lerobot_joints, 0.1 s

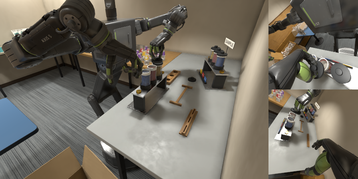R joints 119 81 -96 98 123 -85 -42, 401 -371 365, -1 -1 -100, 46 89 -1, 77, tips 15 1 124, 24 92 125, 6 93 126, -10 40 66, -21 39 59. L joints 107 33 -95 110 135 -67 -59, 320 22 303, 0 -1 -100, 62 79 0, 14, tips 12 -28 124, 23 -55 124, 6 -59 125, -10 -44 56, -22 -42 50. Torso joints 464. Base. Camera 683 -686 573, -52 68 -53, 81 58 -6
{"right_j1.pos": 119.1, "right_j2.pos": 81.3, "right_j3.pos": -96.5, "right_j4.pos": 97.6, "right_j5.pos": 122.7, "right_j6.pos": -84.5, "right_j7.pos": -41.7, "right_grip.pos": 80, "right_thumb_x.pos": 14.9, "right_thumb_y.pos": 0.9, "right_thumb_z.pos": 124.4, "right_index_x.pos": 24.0, "right_index_y.pos": 92.4, "right_index_z.pos": 125.5, "right_middle_x.pos": 6.4, "right_middle_y.pos": 92.6, "right_middle_z.pos": 125.5, "right_ring_x.pos": -9.7, "right_ring_y.pos": 40.4, "right_ring_z.pos": 66.2, "right_little_x.pos": -21.4, "right_little_y.pos": 39.1, "right_little_z.pos": 59.2, "left_j1.pos": 106.8, "left_j2.pos": 33.5, "left_j3.pos": -95.4, "left_j4.pos": 110.5, "left_j5.pos": 135.4, "left_j6.pos": -66.9, "left_j7.pos": -59.0, "left_grip.pos": 15, "left_thumb_x.pos": 12.3, "left_thumb_y.pos": -28.0, "left_thumb_z.pos": 123.6, "left_index_x.pos": 23.3, "left_index_y.pos": -55.3, "left_index_z.pos": 124.3, "left_middle_x.pos": 5.6, "left_middle_y.pos": -59.1, "left_middle_z.pos": 125.2, "left_ring_x.pos": -10.0, "left_ring_y.pos": -43.6, "left_ring_z.pos": 55.7, "left_little_x.pos": -22.1, "left_little_y.pos": -41.7, "left_little_z.pos": 50.3, "t1.pos": 463.7, "forward.pos": 0.0, "left.pos": 0.0, "turn_left.pos": 0.0}

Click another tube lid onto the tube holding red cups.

{"right_j1.pos": 119.1, "right_j2.pos": 81.2, "right_j3.pos": -96.5, "right_j4.pos": 97.5, "right_j5.pos": 122.7, "right_j6.pos": -84.5, "right_j7.pos": -41.6, "right_grip.pos": 80, "right_thumb_x.pos": 15.2, "right_thumb_y.pos": 0.8, "right_thumb_z.pos": 124.5, "right_index_x.pos": 24.0, "right_index_y.pos": 92.6, "right_index_z.pos": 125.5, "right_middle_x.pos": 6.3, "right_middle_y.pos": 92.9, "right_middle_z.pos": 125.4, "right_ring_x.pos": -9.7, "right_ring_y.pos": 40.4, "right_ring_z.pos": 66.3, "right_little_x.pos": -21.2, "right_little_y.pos": 39.1, "right_little_z.pos": 59.3, "left_j1.pos": 105.3, "left_j2.pos": 31.9, "left_j3.pos": -95.1, "left_j4.pos": 113.0, "left_j5.pos": 135.0, "left_j6.pos": -67.1, "left_j7.pos": -61.2, "left_grip.pos": 0, "left_thumb_x.pos": 13.6, "left_thumb_y.pos": -49.5, "left_thumb_z.pos": 116.5, "left_index_x.pos": 21.4, "left_index_y.pos": -46.7, "left_index_z.pos": 120.6, "left_middle_x.pos": 5.7, "left_middle_y.pos": -46.6, "left_middle_z.pos": 119.0, "left_ring_x.pos": -10.3, "left_ring_y.pos": -42.8, "left_ring_z.pos": 55.7, "left_little_x.pos": -21.5, "left_little_y.pos": -41.7, "left_little_z.pos": 50.7, "t1.pos": 463.8, "forward.pos": 0.1, "left.pos": 0.1, "turn_left.pos": 0.0}
